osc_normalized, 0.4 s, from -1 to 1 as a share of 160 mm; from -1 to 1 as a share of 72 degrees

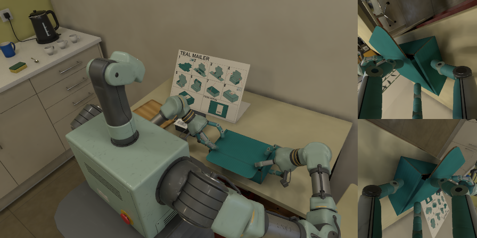R 494 -149 88, 3 72 -69, -1 69 72, 65, tips 0 -41 147, 35 19 147, -35 20 147. L 468 73 90, 21 -69 -70, -16 68 -72, 66, tips 0 41 147, 36 -21 147, -35 -20 146. Base. Camera -220 -469 951, 52 57 -63, 67 -73 -11

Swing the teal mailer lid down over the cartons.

[0.083, -0.010, 0.180, 0.003, 0.012, -0.014, -0.25, 0.000, -0.073, -0.002, 0.081, 0.061, -0.007, -0.069, 0.039, -0.001, 0.000, 0.000, 0.000, 0.000, 0.000, 0.000, 0.07, 0.000, 0.000, 0.000, 0.000, 0.000, 0.000, 0.000, 0.000, 0.000, 0.000, 0.000, 0.000]
